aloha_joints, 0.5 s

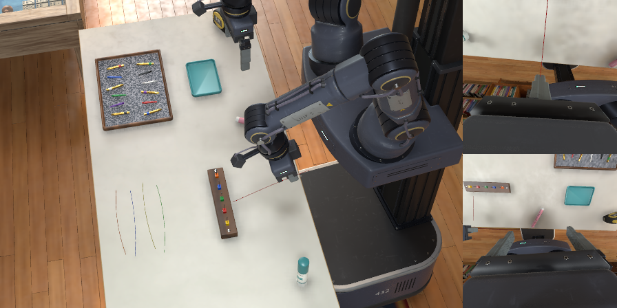R joints -33 16 3 94 -17 82 41, 369 -68 286, 0 0 -100, 0 -100 0, 110. L joints -2 22 1 112 -21 71 12, 328 220 124, -35 4 -93, -11 -99 0, 0. Torso joints 458. Camera 756 1206 1585, -17 -59 -79, -95 30 -2
[-0.036, 0.380, 0.025, 1.949, -0.365, 1.246, 0.204, 0.00, -0.584, 0.288, 0.053, 1.646, -0.298, 1.432, 0.712, 1.00, 0.458]

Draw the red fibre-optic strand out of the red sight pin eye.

[-0.038, 0.355, 0.027, 1.974, -0.366, 1.251, 0.200, 0.00, -0.584, 0.288, 0.053, 1.647, -0.299, 1.432, 0.712, 1.00, 0.458]
